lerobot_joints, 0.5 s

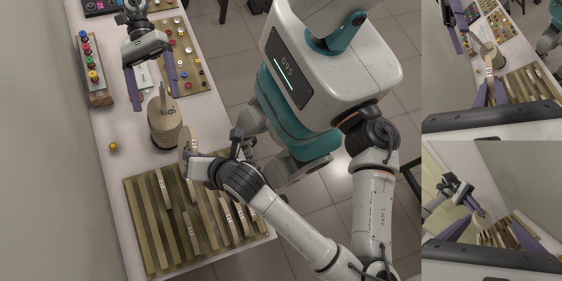R joints 116 62 -125 109 -4 38 -51, 464 -83 329, 14 94 -32, 74 -31 -60, 118. L joints 94 56 -81 118 -73 63 130, 428 79 290, 15 -60 -79, -90 25 -36, 15. Torso joints 364. Base. Camera 553 338 1057, -23 -33 -92, -92 39 8
{"right_j1.pos": 116.2, "right_j2.pos": 61.6, "right_j3.pos": -124.9, "right_j4.pos": 108.8, "right_j5.pos": -3.8, "right_j6.pos": 37.8, "right_j7.pos": -51.0, "right_grip.pos": 92, "left_j1.pos": 93.6, "left_j2.pos": 56.3, "left_j3.pos": -80.8, "left_j4.pos": 118.3, "left_j5.pos": -73.2, "left_j6.pos": 62.7, "left_j7.pos": 129.8, "left_grip.pos": 12, "t1.pos": 364.1, "forward.pos": 0.0, "left.pos": 0.0, "turn_left.pos": 0.0}

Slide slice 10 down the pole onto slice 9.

{"right_j1.pos": 118.0, "right_j2.pos": 54.8, "right_j3.pos": -123.2, "right_j4.pos": 108.0, "right_j5.pos": 1.2, "right_j6.pos": 31.7, "right_j7.pos": -39.2, "right_grip.pos": 92, "left_j1.pos": 92.3, "left_j2.pos": 52.2, "left_j3.pos": -74.7, "left_j4.pos": 108.3, "left_j5.pos": -72.5, "left_j6.pos": 58.0, "left_j7.pos": 108.1, "left_grip.pos": 8, "t1.pos": 364.1, "forward.pos": 0.1, "left.pos": 0.0, "turn_left.pos": 0.0}
